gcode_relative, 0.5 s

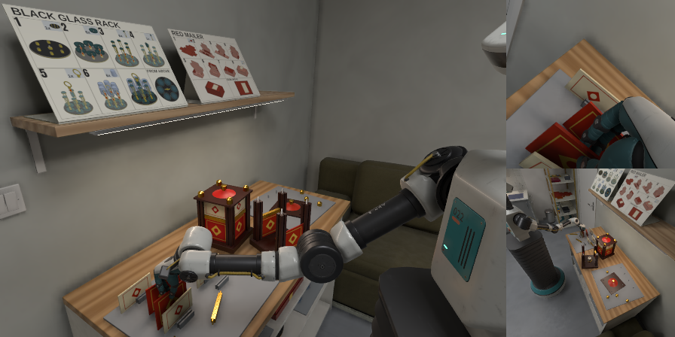R 685 -189 101, 0 0 -100, 94 -33 0, 0, tips 16 39 124, 24 54 125, 6 53 125, -10 40 65, -21 39 58. Base. Camera 346 436 724, 14 -93 -33, -99 -15 0

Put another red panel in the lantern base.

G91 G1 X-4.7 Y-62.3 Z74.6 A0.0 B-0.5 C9.0 S0.2
M100 (thumb) 0.5 3.2 -1.5
M100 (index) -1.0 -3.4 -0.9
M100 (middle) -0.1 -1.7 -0.5
M100 (ring) 0.2 -0.1 -4.7
M100 (little) 0.1 -0.3 -2.9
